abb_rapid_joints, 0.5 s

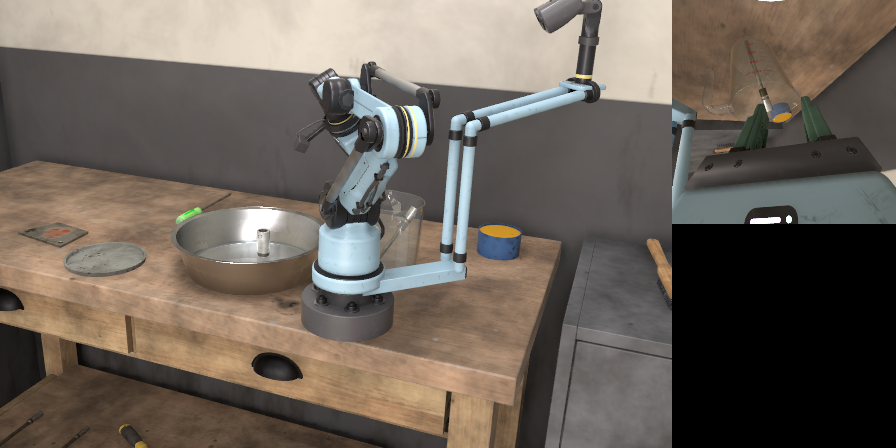R joints 6 -50 90 -30 78 91, 191 -126 191, 16 -50 -85, 98 -2 19, 47. Camera -1021 462 586, 86 -37 -35, -39 -92 2
MoveAbsJ [6.5,-49.9,89.6,-29.7,77.7,90.9], vmax, fine, tool0;
g_MoveTo 47.2;

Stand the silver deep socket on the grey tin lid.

MoveAbsJ [9.8,-44.8,91.8,-1.2,69.7,105.8], vmax, fine, tool0;
g_MoveTo 50.2;
